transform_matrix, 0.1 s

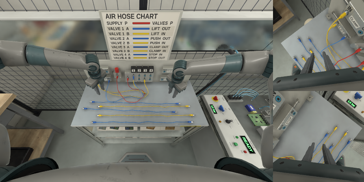R 567 -264 120, 6 -12 -99, -88 -47 0, 34. L 575 258 150, 7 12 -99, 89 -46 0, 37. Base. Head 0 53. Camera 132 0 735, 60 0 -80, 0 -100 0
right matrix: 0.467 -0.882 0.061 0.567 -0.874 -0.471 -0.121 -0.264 0.136 0.004 -0.991 0.120; gripper: 0.034
left matrix: 0.459 0.886 0.069 0.575 0.877 -0.464 0.123 0.258 0.141 0.004 -0.990 0.150; gripper: 0.037
base: 0.000 0.000 0.000
head: -0.001 0.920

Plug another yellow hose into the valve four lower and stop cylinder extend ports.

right matrix: 0.283 -0.958 0.034 0.546 -0.948 -0.285 -0.140 -0.325 0.143 0.008 -0.990 0.107
left matrix: 0.280 0.959 0.043 0.545 0.950 -0.283 0.134 0.266 0.141 0.003 -0.990 0.124; gripper: 0.038
